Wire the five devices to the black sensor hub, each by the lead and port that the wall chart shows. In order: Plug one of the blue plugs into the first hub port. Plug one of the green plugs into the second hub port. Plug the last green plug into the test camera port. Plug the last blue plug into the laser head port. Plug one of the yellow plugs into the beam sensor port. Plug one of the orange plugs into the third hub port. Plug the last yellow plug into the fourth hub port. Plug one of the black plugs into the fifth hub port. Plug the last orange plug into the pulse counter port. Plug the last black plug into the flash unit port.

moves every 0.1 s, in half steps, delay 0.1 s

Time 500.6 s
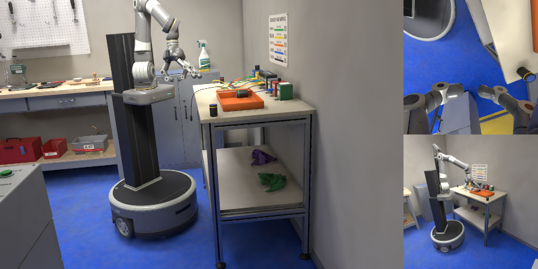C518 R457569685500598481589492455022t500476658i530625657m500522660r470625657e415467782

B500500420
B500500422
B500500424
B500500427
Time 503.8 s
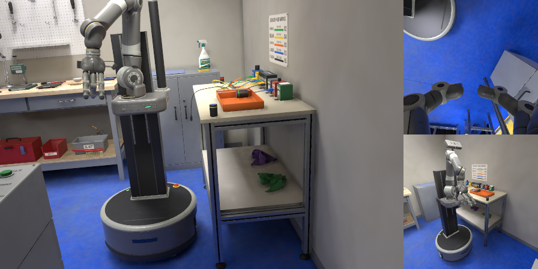C518 R374569611487598487533492406022t500476658i530625657m500522660r470625657e411467711

B505500501
B500500506
B499500513
B500500520
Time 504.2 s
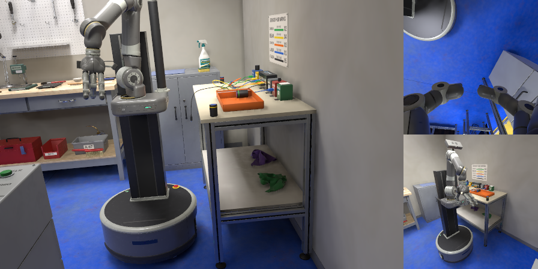C518 R376569609487598486534491406022t500476658i530625657m500522660r470625657e411467707

B500500528
B500500535
R501500501 B500500542
B500500548
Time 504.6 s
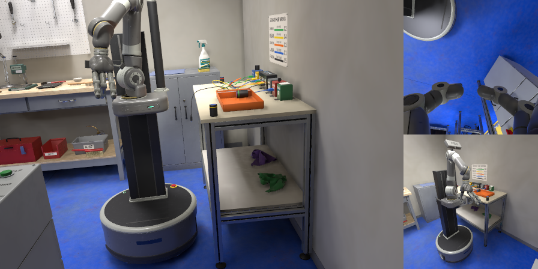C518 R386569608488598485543491410022t500476658i530625657m500522660r470625657e412467709

R501500499 B500500554
B500500559
B500500564
B500500569
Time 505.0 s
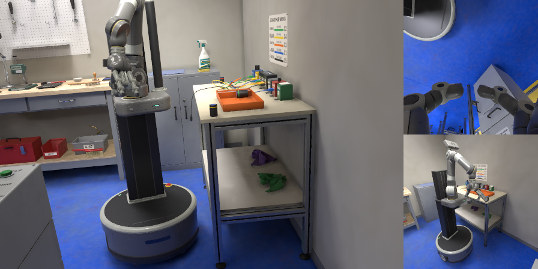C518 R407569608491598483558492419022t500476658i530625657m500522660r470625657e414467712

B500500572
B500500575
B500500578
R501500501 B500500580
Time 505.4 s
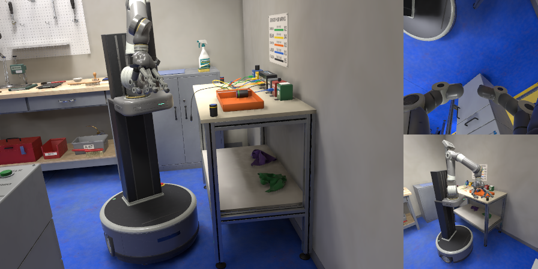C518 R432569613495598482575492434022t500476658i530625657m500522660r470625657e416467716

B500500581
B500500581
B500500581
B500500580
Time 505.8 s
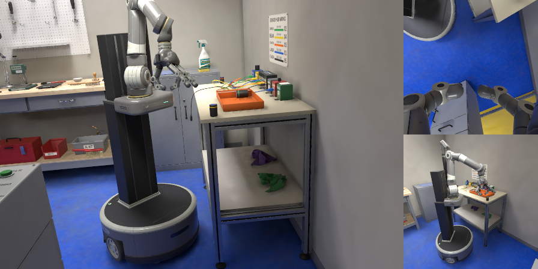C518 R458569626500598481589492455022t500476658i530625657m500522660r470625657e417467721

B500500579
B500500577
B500500574
B500500570
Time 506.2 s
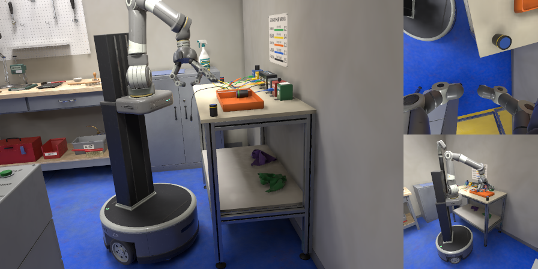C518 R480569644504598482597492478022t500476658i530625657m500522660r470625657e416467726

B500500565
B500500561
R499500499 B500500556
B500500550
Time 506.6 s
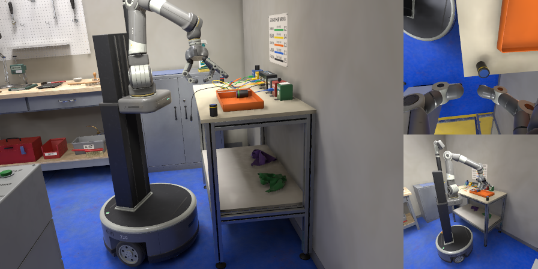C518 R493569662508598483600492498022t500476658i530625657m500522660r470625657e415467731

B500500544
B500500537
B500500530
B500500523
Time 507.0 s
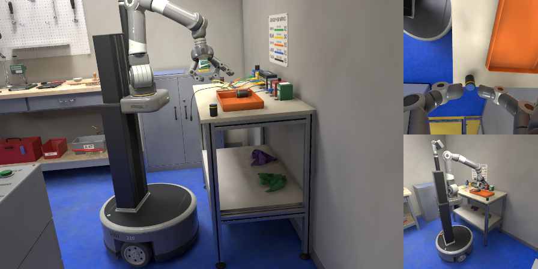C518 R500569675510598484599492511022t500476658i530625657m500522660r470625657e413467733

B500500516
R500500497 B500500509
hold
hold
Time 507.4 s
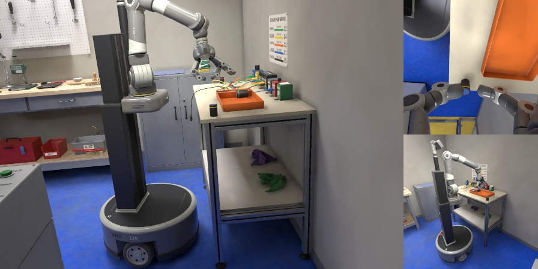C518 R502569679511598484599492515022t500476658i530625657m500522660r470625657e413467734

hold
hold
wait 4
R528508512
R557516523
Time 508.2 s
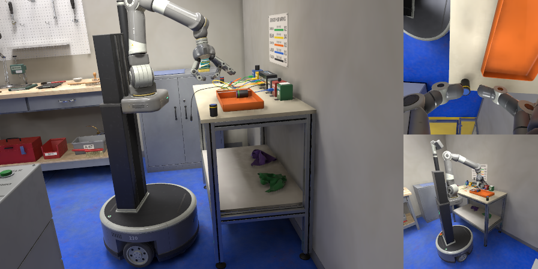C518 R502569679511598484599491515022t500476658i530625657m500522660r470625657e413467734

R576522538
R583526551
R584526567501500499500
R583528584503502497500
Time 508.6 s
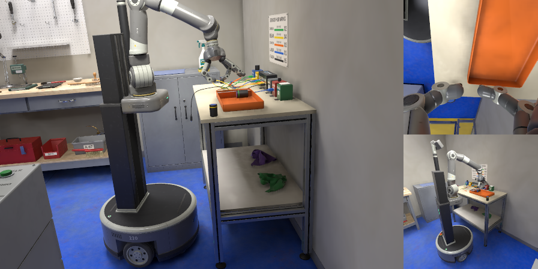C518 R517574687510598484599492514022t500476658i530625657m500522660r470625657e421467715

R572526602504502496500
R556522617506502497500
R539518625506504497500
R522514627507504496500e545514502
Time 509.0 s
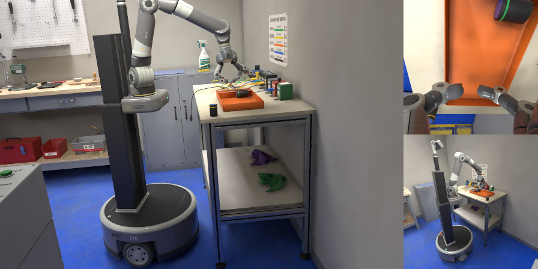C518 R533580709510599487599491512022t500476658i530625657m500522660r470625657e437472700

R508512629509504495500e536510510
R499512629509504495500e533510518
R492514630509504498500
R484514630510506496500
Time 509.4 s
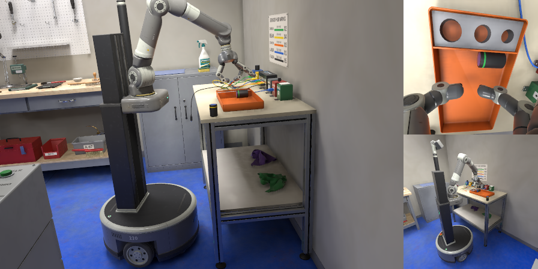C518 R536583738512599492599488507022t500476658i530625657m500522660r470625657e447475703

R471516625510506496500
R454518618510504496500
R447524614509504498500e513502529
R445528608e523508531
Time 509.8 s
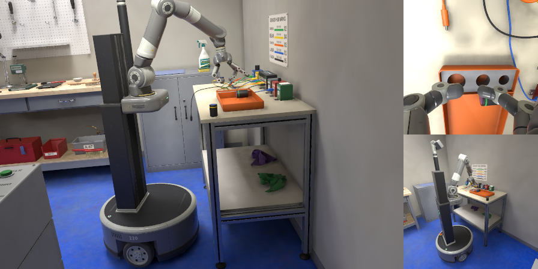C518 R529587766514599497599486502022t500476658i530625657m500522660r470625657e451476710

R457532597504500499500
R470532579
R482526557
R491522541
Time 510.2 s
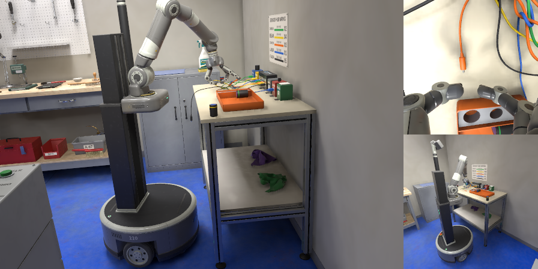C518 R519593788515599499599485501022t500476658i530625657m500522660r470625657e458478718

R495516527
R497510517
R498506510
hold
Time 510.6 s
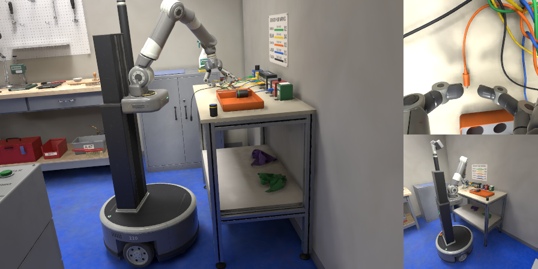C518 R518597795515599500599485501022t500476658i530625657m500522660r470625657e462481722

hold
hold
hold
R500508500
R499518499500498500500
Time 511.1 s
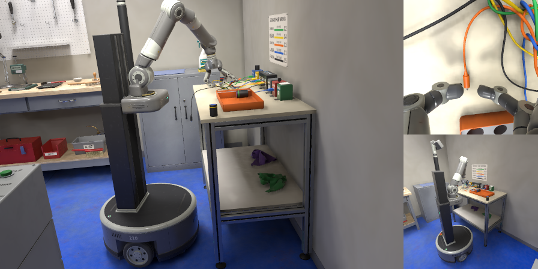C518 R518598795515599500599485501022t500476658i530625657m500522660r470625657e462481722

R499526499500496500500
R499528499500496500500
R499528499500496500500
R499526499500496500500
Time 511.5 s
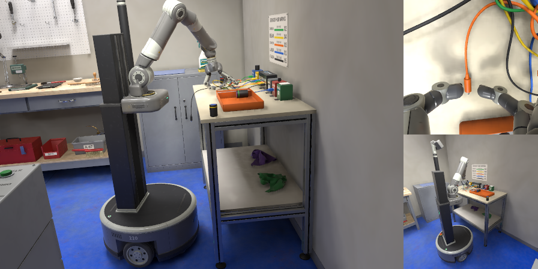C518 R517603795515599500599485503022t500476658i530625657m500522660r470625657e464483723

R499522499
R499518499e511508498
R500512500
R501508499
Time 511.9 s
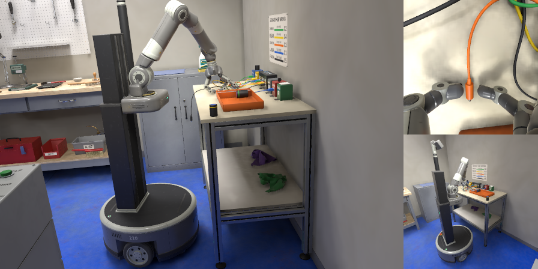C518 R517608795515599501599485505022t500476658i530625657m500522660r470625657e467484723

hold
hold
Rt500503501m500496500
Rt500504501m500495500
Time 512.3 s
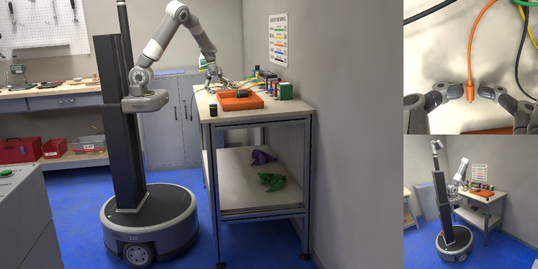C518 R517609795514599501599486505022t500476657i530625657m500522660r470625657e468485723

Rt500504501m500495500
Rt500503501m500495500
Rt500503501m500495500
Rt500503501m500495500
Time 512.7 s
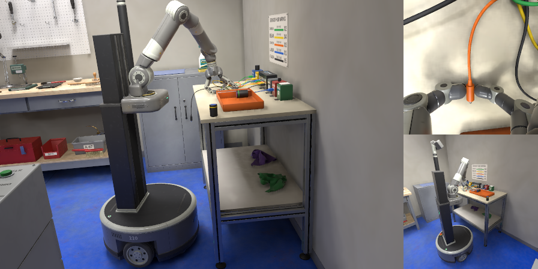C518 R517609795514599501599486505011t500481657i530625657m500516660r470625657e468485723

Rt500501499i500499501m500495497r500499501
Rt500509495i500494505m500483490r500494505
Rt500516490i500493506m500473482r500493506
Rt500518489i500492506m500472480r500492506
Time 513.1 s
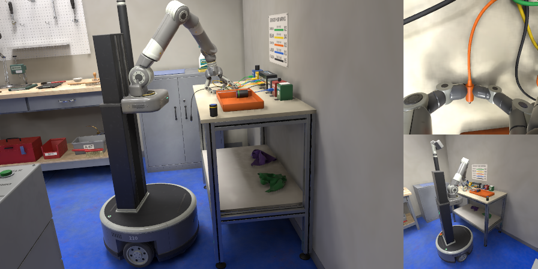C518 R517609795515599501599485505007t500482657i530622659m500512659r470621660e468485723

Ri500492506m500472481r500492506
Ri500492506r500492506
Ri500492505r500492505
Rt500518489i500492505r500492505
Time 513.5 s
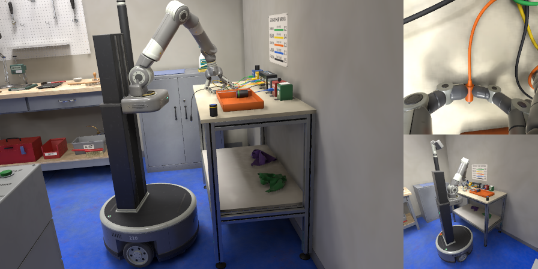C518 R517609795515599501599485505006t500483657i530613666m500512659r470612667e468485723

Ri500492505r500492505
Ri500492505r500492505
Ri500492505m500471480r500492504
Ri500492504r500493503
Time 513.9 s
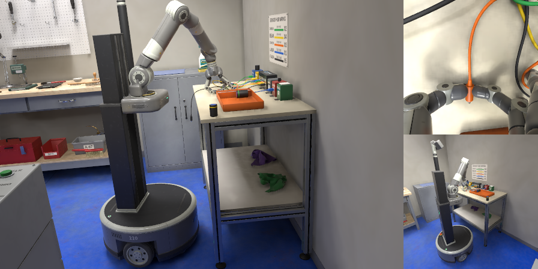C518 R517609795515599501599485505006t500483657i530604672m500512659r470602673e468485723

hold
Ri500495502r500496502
Ri500496502
hold
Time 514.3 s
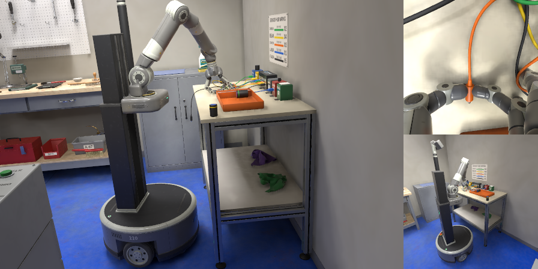C518 R517609795515599501599485505005t500483657i530597675m500512660r470595676e468485723

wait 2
Ri500515492r500515492
R500502500500498500500i500518490r500518490
Ri500517489r500517489
R500502500500500500500i500516488r500516488
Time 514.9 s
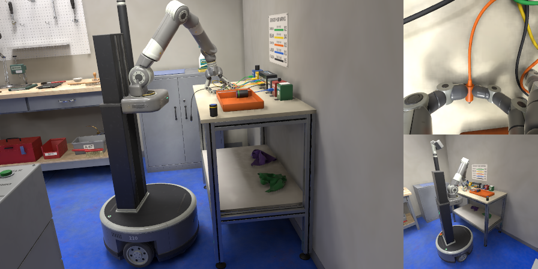C518 R517609795515599501599485505005t500483657i530607670m500512660r470606671e468485723

Ri500515488r500514489
Ri500510492r500509493
Ri500505496r500506496
hold
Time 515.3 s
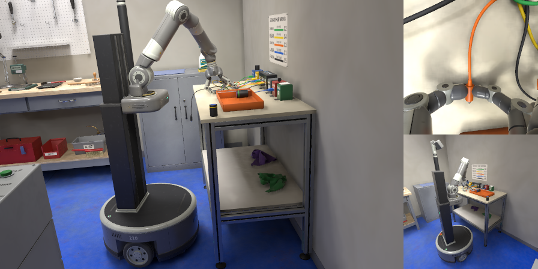C518 R517609795515599501599485505005t500483657i530625657m500512660r470623658e468485723

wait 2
R500498500
R500492500
R500486497
R502480496
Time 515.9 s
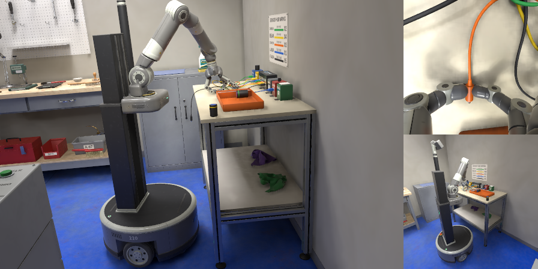C518 R517608795515599501599485505005t500483657i530626655m500512660r470626656e467485723

R503474494
R503468492
R505460487497500500500
R511456479494500500500
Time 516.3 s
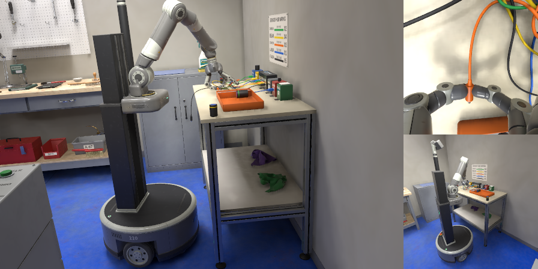C518 R518601793515599500599485505005t500483657i530626655m500512660r470626656e464482721

R520458468489496500500
R529464457483492499500
R534474452483488497500
R537482449488486492500
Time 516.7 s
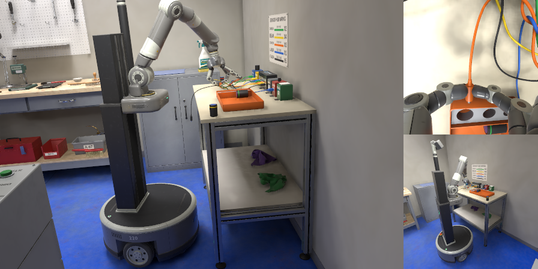C518 R523593785516598492598485511005t500483657i530626655m500512660r470626656e460480720

R537488449493486490500e487492480
R539492453499484490500
R539494456502486490500
R536496459502490490500
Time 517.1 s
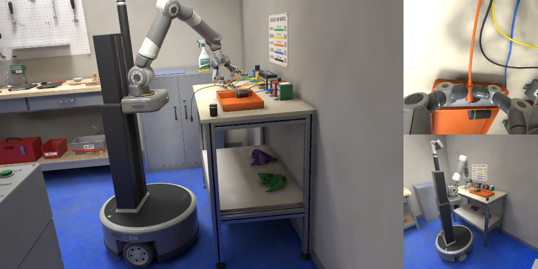C518 R532590774524597491595478523005t500483657i530626655m500512660r470626656e457478716

R533498462502492493500
R534498463500494494500
R534498463500496494500
R533498464502496496500
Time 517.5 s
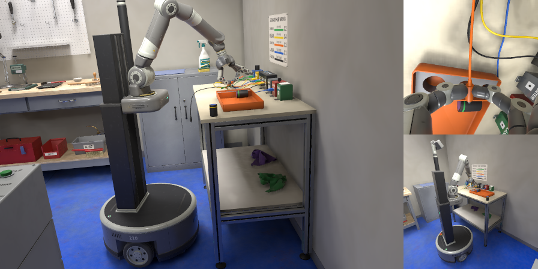C518 R540590766530595493592473528005t500483657i530626655m500512660r470626656e455477712

R530498467
R524500473
R515500484
R510500491500500497500
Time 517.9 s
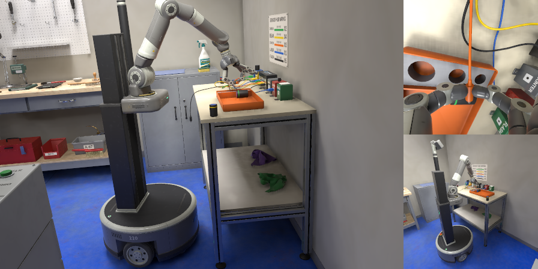C518 R546590760531595495591472530005t500483657i530626655m500512660r470626656e456478709

R506498495
hold
hold
hold
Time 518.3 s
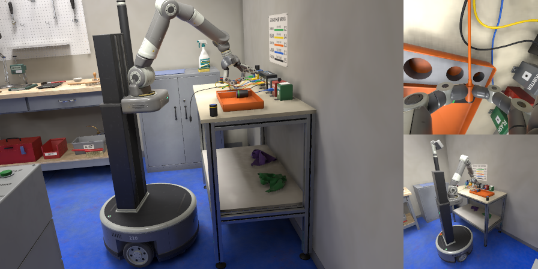C518 R547589759532595495591471530005t500483657i530626655m500512660r470626656e456478709

hold
hold
hold
hold
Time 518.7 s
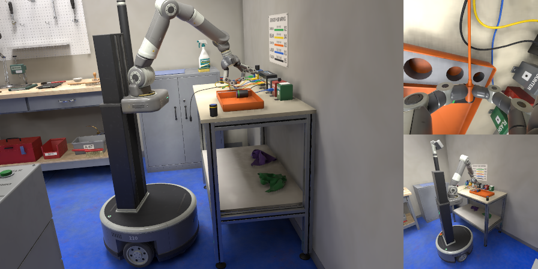C518 R547589759532595495591471530005t500483657i530626655m500512660r470626656e456478709

hold
R511498498
R526496495
R537492496502496496500
